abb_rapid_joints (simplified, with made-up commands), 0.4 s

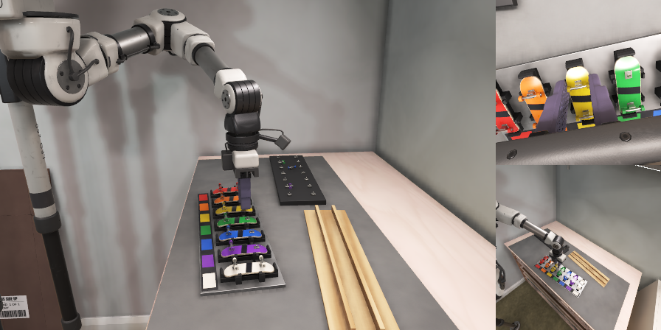R joints -59 106 107 132 89 67 -70, 596 -15 49, 0 0 -100, 0 -100 0, 24. Torso joints 608. Base. Camera 500 -749 375, 13 94 -31, 99 -15 -2
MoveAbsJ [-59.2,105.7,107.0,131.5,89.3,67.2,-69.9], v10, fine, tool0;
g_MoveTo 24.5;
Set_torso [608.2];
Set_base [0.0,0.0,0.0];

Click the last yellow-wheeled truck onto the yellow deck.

MoveAbsJ [-59.3,105.8,107.0,131.8,89.5,67.1,-70.1], v10, fine, tool0;
g_MoveTo 39.5;
Set_base [0.0,-0.2,0.0];
